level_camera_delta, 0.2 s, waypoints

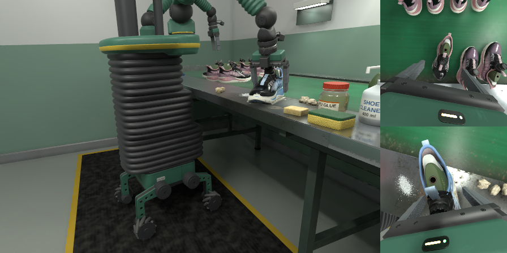R 314 149 963, 19 95 23, 77 0 -63, 110. L 201 -11 1929, 15 99 3, 18 0 -98, 110. Base. Camera 989, -1 30 95, 100 4 0

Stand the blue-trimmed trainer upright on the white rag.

R495472493500500500500 L500500500500500500500 B500500500
